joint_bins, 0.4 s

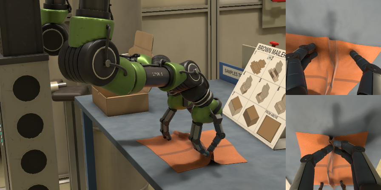R joints -26 -20 100 -24 -46 -141, 367 -116 42, 0 0 -100, -100 2 0, 0, tips 0 -9 143, 12 8 144, -12 8 144. L joints -21 -14 91 -18 -40 -151, 401 119 16, -1 0 -100, 100 -5 -1, 86, tips 0 52 145, 12 -53 146, -12 -49 146. Torso joints 784. Base. Camera -264 -1239 536, 35 90 -25, 93 -37 -4

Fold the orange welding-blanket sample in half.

128 128 128 128 128 128 0 128 128 128 128 128 128 128 128 128 126 125 130 126 128 131 193 128 130 129 128 126 129 128 123 129 128 128 128 128
